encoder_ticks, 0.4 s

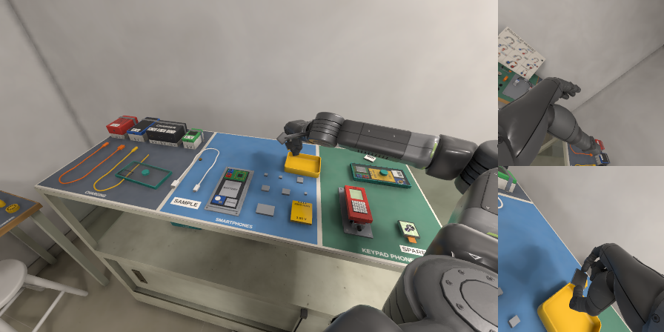R joints 82 85 -86 110 39 -52 60, 500 -481 77, 30 -16 -94, 90 -27 34, 16, tips 17 25 107, 17 67 108, 7 45 65, -10 41 58, -22 41 53. L joints 32 43 36 130 52 -83 94, 410 405 377, 80 -59 -1, -59 -80 -5, 96, tips 15 12 123, 21 -106 124, 4 -106 125, -13 -107 122, -28 -104 102. Torso joints 377. Base. Head -32 39. Camera 64 -46 469, 66 -41 -63, -52 -85 0
2986,3010,1074,3299,2494,1452,2734,16,17,25,107,17,67,108,7,45,65,-10,41,58,-22,41,53,2415,2537,2459,3529,2642,1109,3119,96,15,12,123,21,-106,124,4,-106,125,-13,-107,122,-28,-104,102,377,0,0,2048,1689,2488

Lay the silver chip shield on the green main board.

3047,2846,1032,3376,2458,1180,3023,1,17,27,105,17,62,107,7,45,65,-11,42,58,-21,41,52,2415,2537,2459,3529,2642,1110,3119,96,15,12,123,21,-106,124,4,-106,125,-13,-107,122,-28,-104,102,378,0,0,2048,1690,2488
